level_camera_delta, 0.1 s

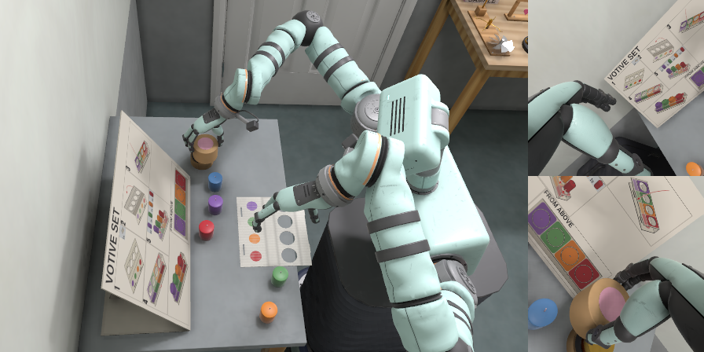R -37 949 766, 0 100 -1, -96 0 -27, 58, tips 13 3 105, 20 74 105, 5 73 105. L 122 687 404, 0 100 0, 99 0 14, 81, tips 13 10 103, 18 -89 104, 3 -90 105. Camera 1881, 10 81 58, 99 -12 0

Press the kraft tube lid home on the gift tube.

R492506541501500500485t501512500i499493500m500494500 L500500500500500500500
